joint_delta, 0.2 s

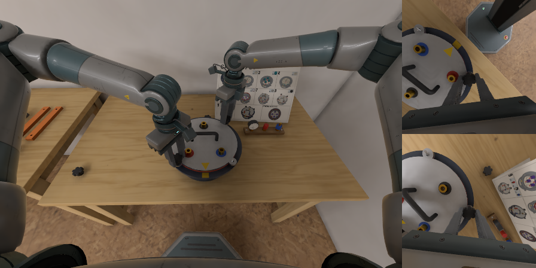R joints 105 25 -108 98 -79 77 20, 613 -99 159, 0 0 -100, 76 -65 0, 37. L joints 104 29 -102 135 -85 78 -21, 404 91 158, 0 -1 -100, -82 57 0, 37. Torso joints 645. Base. Camera 134 1 606, 65 2 -76, 2 -100 0

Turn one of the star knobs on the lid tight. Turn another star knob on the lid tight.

R518494473502514481877490 L492502510499498516125463 B500500500
